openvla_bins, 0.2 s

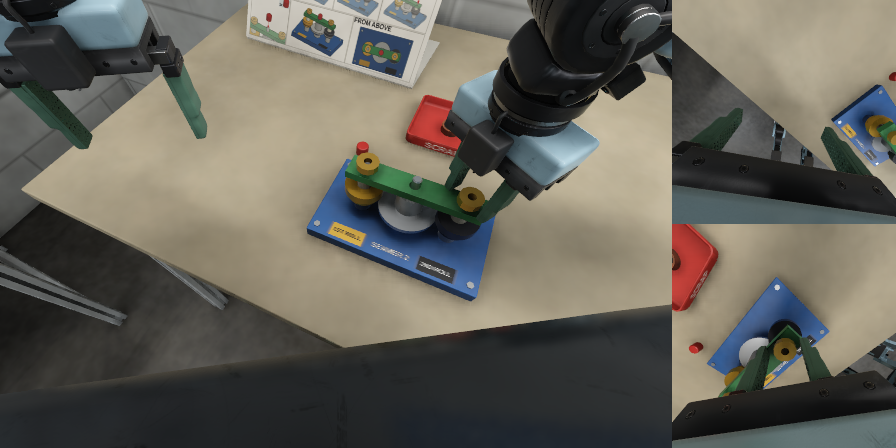R 160 -34 356, 1 50 87, 52 74 -43, 44. L -205 -99 315, 0 50 86, 99 -11 6, 110. Camera 408, 0 -50 -86

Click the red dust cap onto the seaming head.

128 122 119 128 127 127 102 128 128 128 128 128 128 255
